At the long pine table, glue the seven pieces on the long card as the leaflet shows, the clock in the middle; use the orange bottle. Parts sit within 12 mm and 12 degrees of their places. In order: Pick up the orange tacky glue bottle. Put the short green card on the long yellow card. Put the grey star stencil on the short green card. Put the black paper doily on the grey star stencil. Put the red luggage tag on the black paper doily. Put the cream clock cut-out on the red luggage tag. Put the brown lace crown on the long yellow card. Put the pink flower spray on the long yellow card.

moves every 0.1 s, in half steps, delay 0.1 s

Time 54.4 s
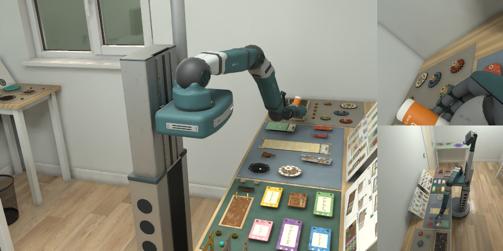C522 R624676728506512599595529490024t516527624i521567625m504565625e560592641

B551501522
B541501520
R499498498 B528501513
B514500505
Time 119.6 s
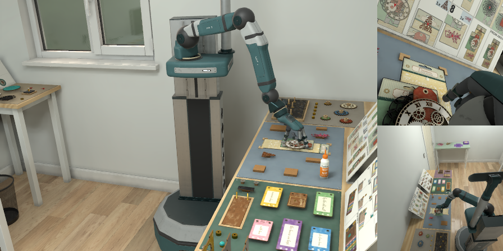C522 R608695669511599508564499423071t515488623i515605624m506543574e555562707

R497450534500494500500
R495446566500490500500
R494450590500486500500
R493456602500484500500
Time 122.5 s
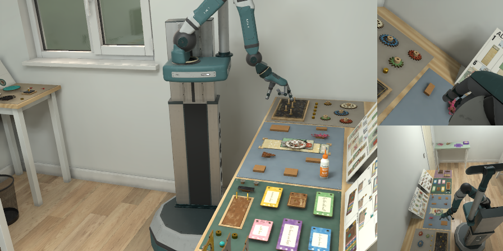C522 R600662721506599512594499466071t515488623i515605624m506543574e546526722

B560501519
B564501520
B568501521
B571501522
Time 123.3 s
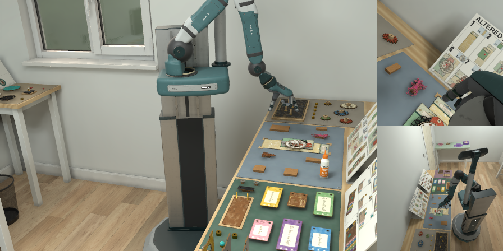C522 R597662679504599513597499478071t515488623i515605624m506543574e543526672

B576502523
B575502522
B574502522
B572502522
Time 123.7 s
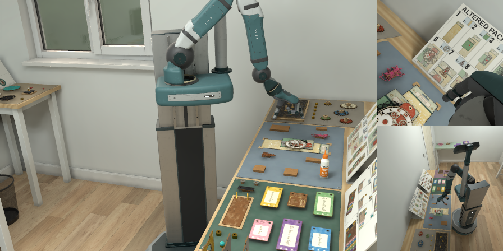C522 R597662654503599513599499484071t515488623i515605624m506543574e545526644

B570501521
B567501520
B563501520
B559501519
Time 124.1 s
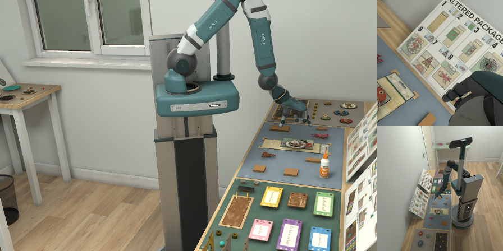C522 R599662632502599514600499491071t515488623i515605624m506543574e547526620

B555501517
R500500500 B550501515
B545501513
B540501511
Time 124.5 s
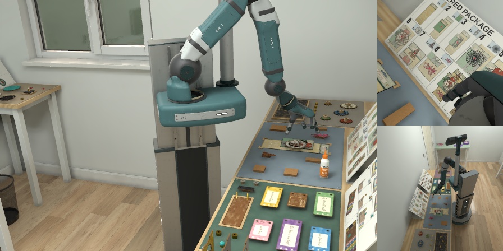C522 R602662615502599514600499495071t515488623i515605624m506543574e550526601

B533501510
B527500508
B521500505
B514500505
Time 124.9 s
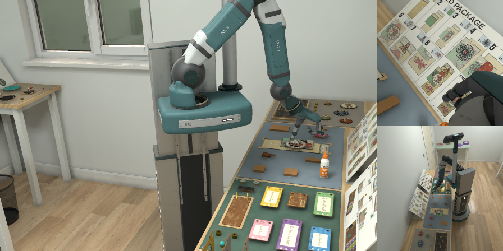C522 R604662605501599514600499498071t515488623i515605624m506543574e552526591

B507500504
B503500505
B504500513
B507500525
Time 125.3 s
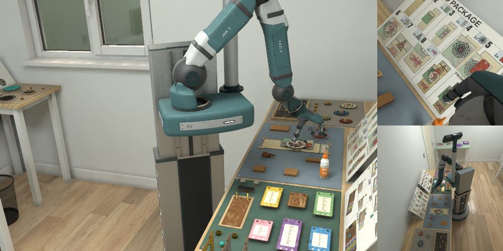C522 R604662604501599514600499499071t515488623i515605624m506543574e553526589

B511501537
R500500500 B514501548
B517501557
R498500501 B519501565
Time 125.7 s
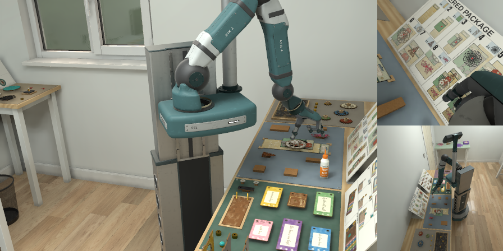C522 R604662612500599514599499511071t515488623i515605624m506543574e554526592

B522502572
B523502577
B524502578
B524502578
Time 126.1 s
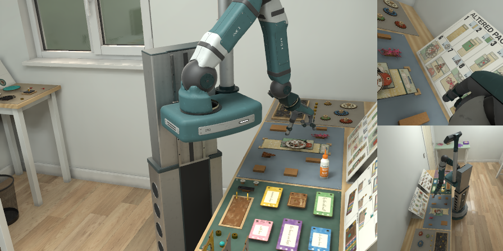C522 R600662627496599513595499532071t515488623i515605624m506543574e556526596

B523502577
B522502572
B520502566
B517501558
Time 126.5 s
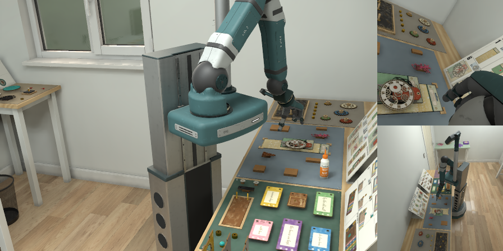C522 R593662640494599512585499552071t515488623i515605624m506543574e557526601

B514501549
B512501539
B508501528
B504501515
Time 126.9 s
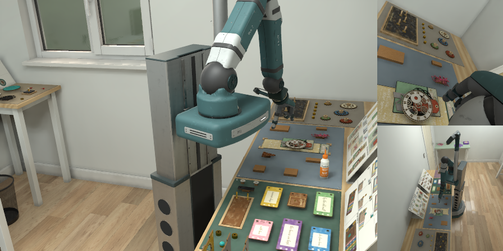C522 R587662647492599511578499563071t515488623i515605624m506543574e557526603

R502500499
hold
hold
R497504500t500501500i500497501 B500500500
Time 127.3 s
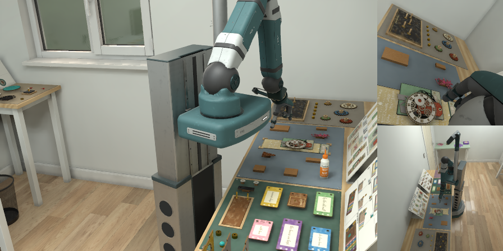C522 R587662648492599511577499564071t515488623i515605624m506543574e557526604

R479528497499494498500t500511501i500484501
R459556495497486497500t500514501
R447574495496482495500t500515501i500487500
R444578494498482494500t500512500i500495500
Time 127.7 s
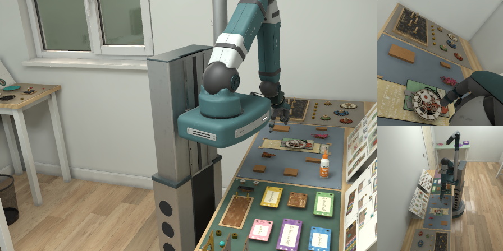C522 R582670647493599509573499569052t515499624i515590625m506543574e559533611

R450568492499484496500t500506500i500494500
R461552493497486497500t500505500
R477528498m500500499
R490510500m500500501
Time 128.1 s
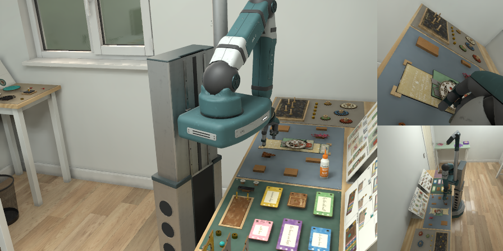C522 R573683645495600507564498577040t515508624i515584625m506543574e560544619

Rt500502500i500497500m500500499
Rt500501500i500500501m500500501
Ri500501500
hold
R497510503
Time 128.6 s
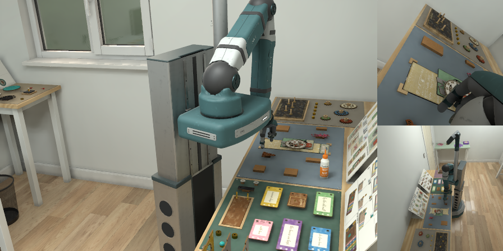C522 R572684646495600507564498577038t515510624i515583625m506543575e560544619

R491526505501498502500
R489540506
R489542506
R493538504
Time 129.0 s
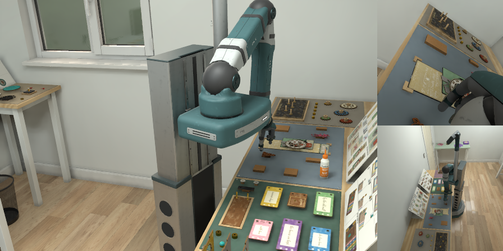C522 R570690647494600507564498577038t515510624i515584625m506543575e561551624

R496532501
R497526500
R497520500
R500514500
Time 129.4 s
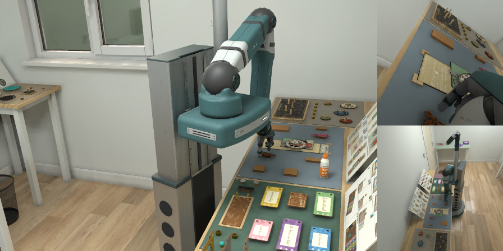C522 R569696647494600507563498577038t515510624i515584625m506543575e562557626

R500506500
hold
hold
hold
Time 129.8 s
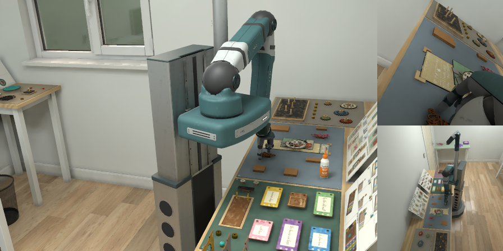C522 R569697647494600507563498577038t515510624i515584625m506543575e562558626

Rt500504500i500494500
hold
Rt500504500i500494500
Rt500504500i500495500
Ri500495500
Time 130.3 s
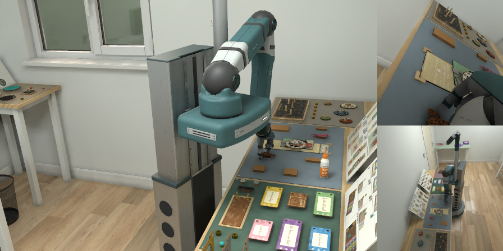C522 R569697647494600507563498577031t515514624i515577625m506543575e562558626

Rt500503500i500496500
Rt500504500i500496500
Rt500501500i500499500
Rt500502500i500498500m500500498
R500500500500500500500t500503500i500497500m500500497
hold
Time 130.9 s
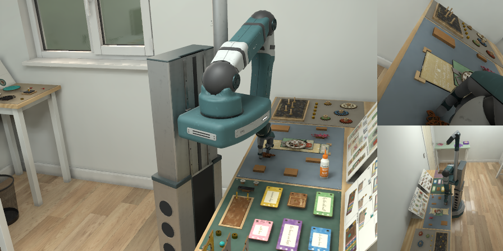C522 R570697647494600507563498577028t515516625i515574625m506543573e562558626

Rm500500498
Rm500500498
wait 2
R500484500
R507468502
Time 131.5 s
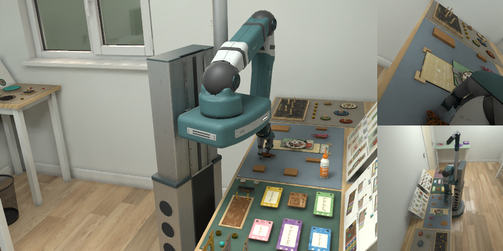C522 R570696647494600507563498577027t515517625i515574626m506543570e562557626

R533462509499504498500
R563468513497506497500
R587482521496506495500
R601496526495506494500
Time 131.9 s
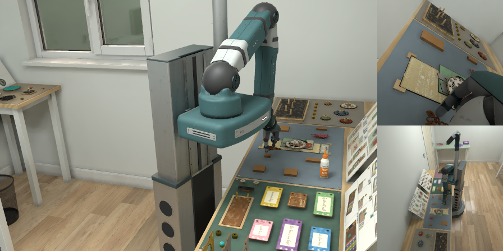C522 R581690650496600506566498575027t515517625i515574626m506543570e565550620

R607502526495506494500
R607502523495504494500
R606502522494502492500
R604502523495502494500
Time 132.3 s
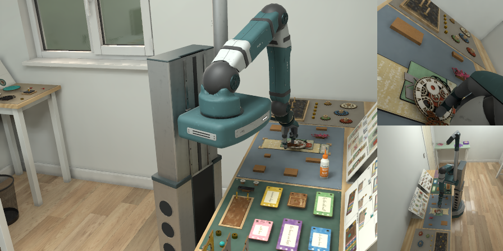C522 R603691656501600502568498573027t515517625i515574626m506543570e572553616

R596502522496502493500
R588502519498502494500
R577502515496500495500
R565504514496500495500
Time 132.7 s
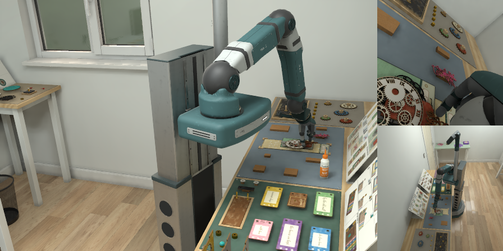C522 R621691660504600499569498572027t515517625i515574626m506543570e577558614

R549514512
R532524507499500498500
R517524502
R507520499
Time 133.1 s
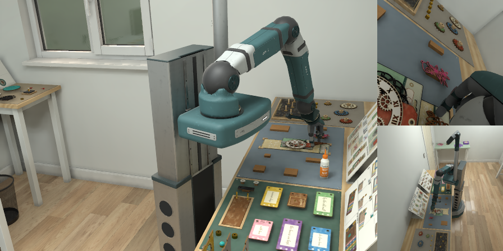C522 R629695662505600497569499573027t515517625i515574626m506543570e580564614

R503510500
hold
R499500498
R499500498
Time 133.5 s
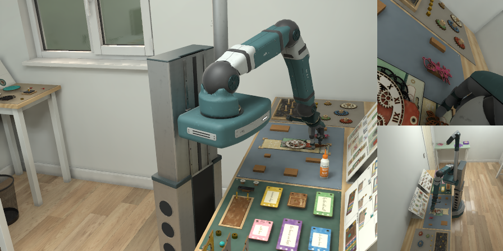C522 R629697662506600497569498573027t515517625i515574626m506543570e581565614

hold
Rt500501500i500499500
Rt500499500i500501500
Rt500496500i500503500
Rt500494500i500505500
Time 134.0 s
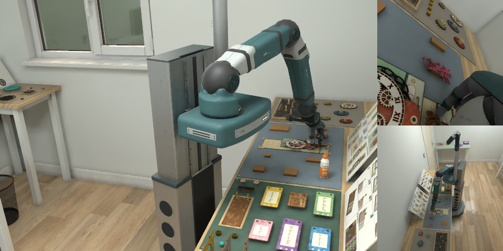C522 R629697662506600497569498573029t515515625i515575626m506543570e581565614

Ri500507500m500500502
Rt500498500i500505500m500500503
Rt500501500i500502500m500500503
Rm500500502
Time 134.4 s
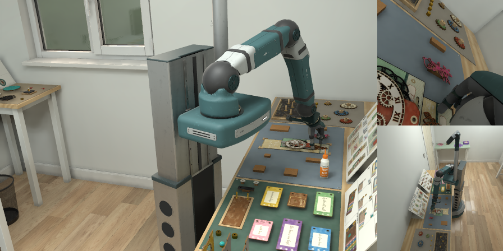C522 R629697662506600497569498573035t515512625i515581626m506543573e581565614

hold
R500496500m500500501
R500488500
R500476500
R499466498
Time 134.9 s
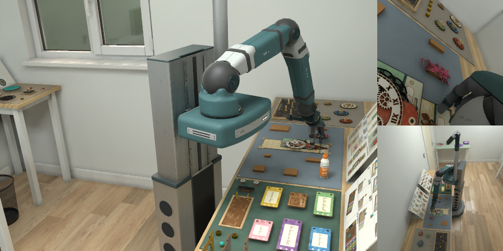C522 R629694662506600497569498573035t515513625i515581626m506543574e580563614

R500462500
R500476500
hold
hold
